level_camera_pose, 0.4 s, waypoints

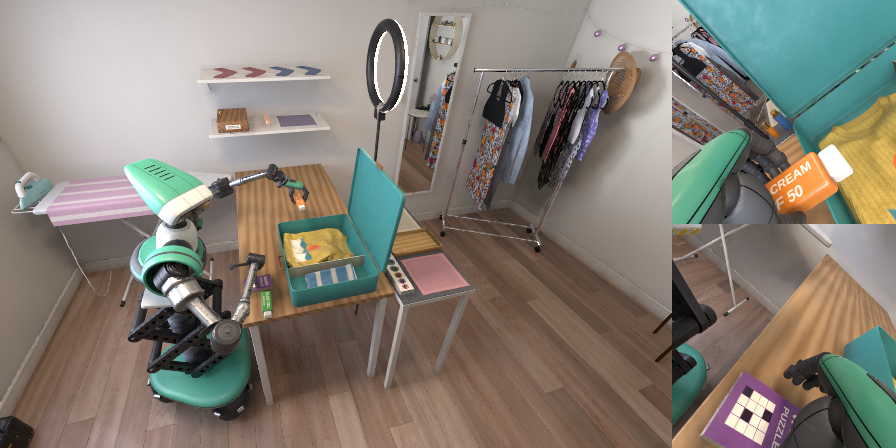R -358 1061 1056, 0 100 0, -32 0 95, 96, tips 15 -10 124, 21 103 125, 4 103 126, -12 104 122, -28 102 103. L -178 879 1455, 14 99 4, -95 15 -27, 39, tips 15 -17 124, 21 -71 126, 4 -71 125, -12 -72 122, -27 -88 110. Base. Camera 1895, 1 58 82, 100 -2 0
R411765514500600500468500595096t500500500i500500500m500500500r500500500l500500500 L456720614514599504405515473039t500500500i500500500m500500500r500500500l500500500 B500500500

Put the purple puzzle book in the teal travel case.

R410775514 L456720614514599504405515473025t501485497i500508498m500503499r500501500l500499500
